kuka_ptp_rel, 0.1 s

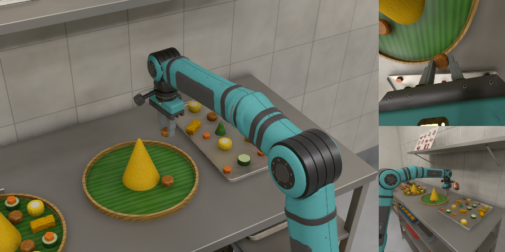R joints -11 14 84 -1 82 84, 788 143 84, 0 -1 -100, 95 30 0, 31. Base. Camera -423 566 1023, 75 -31 -58, -37 -93 2

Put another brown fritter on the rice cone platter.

PTP_REL {A1 -1.15, A2 -0.23, A3 1.36, A4 0.02, A5 -1.04, A6 0.71}
GRIP(29.7)
